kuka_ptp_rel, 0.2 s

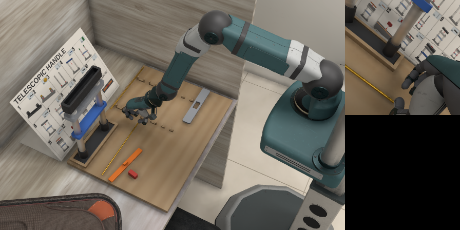R joints -15 67 95 -19 10, 627 177 50, -1 11 -99, 99 12 0, 10, tips 17 29 106, 18 65 108, 6 44 74. Torso joints 744. Base. Camera -82 989 1456, 34 -51 -79, -83 -56 1

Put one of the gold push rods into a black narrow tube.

PTP_REL {A1 0.10, A2 1.00, A3 -0.78, A4 -0.21, A5 -0.07}
